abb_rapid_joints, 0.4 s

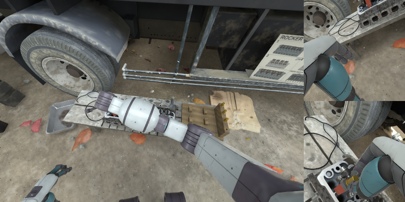R joints 72 5 -63 92 4 -80 52, 693 221 522, 0 0 -100, 97 23 0, 1, tips 20 44 153, 24 75 155, 9 56 87. L joints -28 31 25 135 30 -37 10, 282 423 493, 0 0 -100, -100 0 0, 119, tips 21 13 152, 30 -130 154, 6 -130 154. Torso joints 254. Base. Head -6 55. Camera 257 -7 1190, 57 -6 -82, -10 -100 0
T_ROB_R: MoveAbsJ [72.1,4.6,-63.3,91.8,3.8,-80.0,52.3], vmax, fine, tool0;
T_ROB_R: g_MoveTo 1.4;
T_ROB_R: Set_thumb [20.5,43.6,152.8];
T_ROB_R: Set_index [24.3,74.7,154.6];
T_ROB_R: Set_middle [8.8,56.1,87.1];
T_ROB_L: MoveAbsJ [-28.3,30.7,24.6,134.8,30.2,-37.2,10.0], vmax, fine, tool0;
T_ROB_L: g_MoveTo 119.0;
T_ROB_L: Set_thumb [21.4,13.5,151.9];
T_ROB_L: Set_index [30.0,-129.6,153.6];
T_ROB_L: Set_middle [5.8,-130.1,154.5];
Set_torso [253.9];
Set_base [0.0,0.0,0.0];
Set_head [-5.7,55.3];

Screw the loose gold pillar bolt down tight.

T_ROB_R: MoveAbsJ [72.1,4.6,-63.3,91.8,3.8,-80.1,52.3], vmax, fine, tool0;
T_ROB_R: g_MoveTo 6.6;
T_ROB_R: Set_thumb [18.7,40.0,152.0];
T_ROB_R: Set_index [27.6,77.2,153.8];
Set_base [0.0,-0.2,0.0];
